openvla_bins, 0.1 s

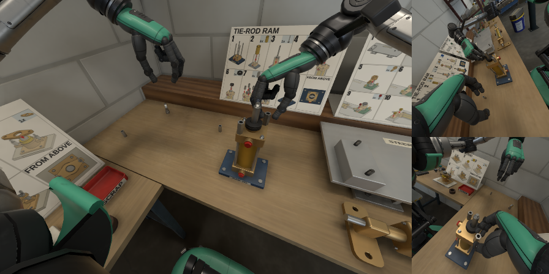R 156 -60 343, -4 89 45, -95 -17 26, 17, tips 15 30 125, 23 63 125, 6 62 125, -10 40 66, -22 39 59. L -109 -156 356, 8 70 71, -100 1 9, 40, tips 15 -20 125, 23 -74 125, 6 -75 126, -10 -41 66, -22 -39 60. Base. Head 24 36. Camera 1256, -7 -70 -71

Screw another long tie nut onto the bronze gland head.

128 128 128 128 126 127 23 127 129 128 128 125 128 128 127 129 128 128 128 128 128 128 128 128 128 128 128 128 106 128 128 128 128 128 128 128 128 128 128 128 128 128 128 128 128 128 128 128 128
